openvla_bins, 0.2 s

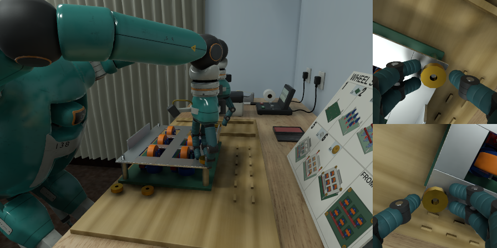R 45 77 563, 3 96 29, -22 -28 93, 33, tips 0 -26 145, 12 24 147, -12 24 146. L 106 -6 825, 5 96 29, 99 -9 13, 32, tips 0 25 145, 12 -24 146, -12 -24 146. Base. Camera 1083, -4 -96 -29

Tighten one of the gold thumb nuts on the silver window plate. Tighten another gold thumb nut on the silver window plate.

128 128 129 124 40 101 66 128 128 128 128 128 128 128 128 128 128 127 129 122 40 102 65 128 128 128 128 128 128 128 128 128 128 128 128
